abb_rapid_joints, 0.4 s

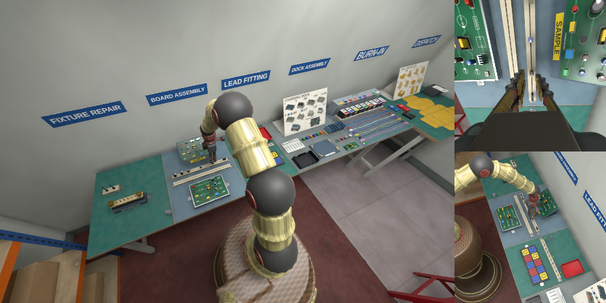R joints 1 28 31 85 0 37 -88, 631 -11 886, -1 0 -100, 100 -5 -1, 25. Torso joints 261. Base. Camera 48 158 1745, 55 -26 -79, -43 -90 0
MoveAbsJ [1.0,27.6,30.8,84.6,-0.3,37.1,-87.8], vmax, fine, tool0;
g_MoveTo 24.5;
Set_torso [261.2];
Set_base [0.0,0.0,0.0];

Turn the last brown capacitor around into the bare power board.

MoveAbsJ [1.1,29.6,31.6,83.6,-0.6,35.0,-87.5], vmax, fine, tool0;
